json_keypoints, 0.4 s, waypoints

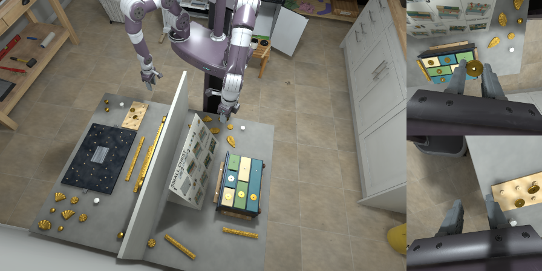R 298 -242 149, 1 0 -100, 96 27 1, 43. L 394 334 409, 0 0 -100, -100 -5 0, 30. Base. Camera 931 558 1255, -42 -26 -87, -57 82 3
{"right": {"points": [297.1, -243.0, 268.6, 268.2, -250.9, 148.3, 328.6, -234.1, 149.0]}, "left": {"points": [393.3, 334.3, 529.2, 368.7, 332.5, 409.1, 418.8, 335.0, 409.3]}, "base": [0.0, 0.0, 0.000]}

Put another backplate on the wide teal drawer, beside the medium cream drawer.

{"right": {"points": [300.3, -230.4, 270.6, 271.8, -238.6, 150.2, 332.2, -221.8, 151.1]}, "left": {"points": [396.5, 351.8, 523.2, 373.5, 349.4, 403.2, 420.1, 351.6, 403.3]}, "base": [0.3, 37.8, 0.085]}
